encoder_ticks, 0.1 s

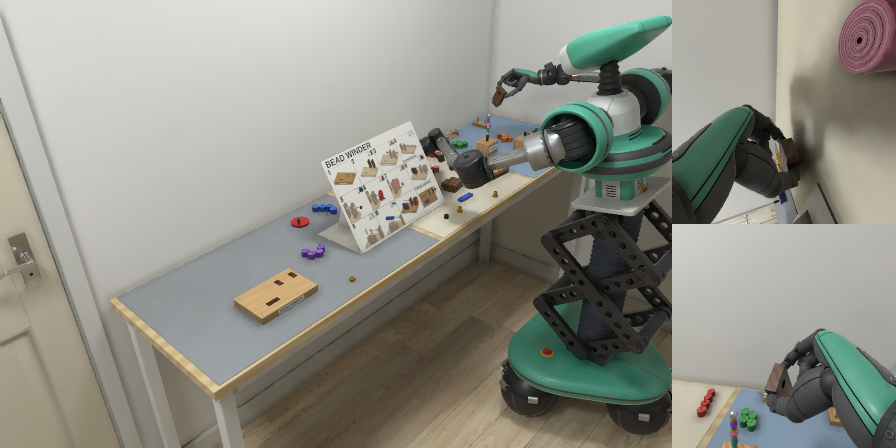R joints 24 83 -12 122 -130 22 -108, 573 -250 1038, 50 57 -65, 85 -18 50, 22, tips 15 20 124, 15 70 126, 6 45 63, -10 43 56, -22 42 51. L joints 72 27 -69 70 5 -84 25, 685 283 827, 0 77 -64, -100 1 1, 20, tips 15 -23 124, 15 -73 125, 6 -44 66, -10 -40 59, -21 -40 54. Torso joints 197. Base. Camera -632 1747 1773, 65 -58 -50, -69 -72 -6
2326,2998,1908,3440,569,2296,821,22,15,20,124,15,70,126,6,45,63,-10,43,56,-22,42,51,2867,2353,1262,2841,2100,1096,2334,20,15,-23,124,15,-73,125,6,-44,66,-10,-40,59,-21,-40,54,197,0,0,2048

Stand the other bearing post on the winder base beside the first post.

2477,2923,1848,3469,695,2448,738,7,16,34,122,16,57,123,6,44,63,-10,42,56,-22,42,51,2885,2364,1279,2872,2113,1067,2306,6,16,-35,121,16,-60,123,6,-44,64,-10,-41,57,-21,-41,52,197,0,0,2048
